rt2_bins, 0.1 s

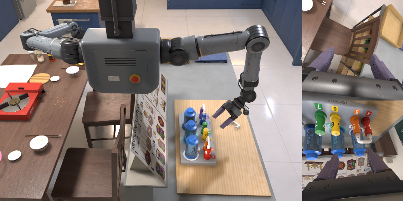R 17 -484 230, -27 67 -69, -93 -37 0, 73. L 609 327 329, 52 -22 -83, 19 -91 36, 94. Base. Camera -1070 -200 1304, 76 6 -65, 6 -100 -2

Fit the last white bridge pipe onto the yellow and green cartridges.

0 135 122 124 123 134 119 56 128 128 128 128 128 128 0 128 128 128
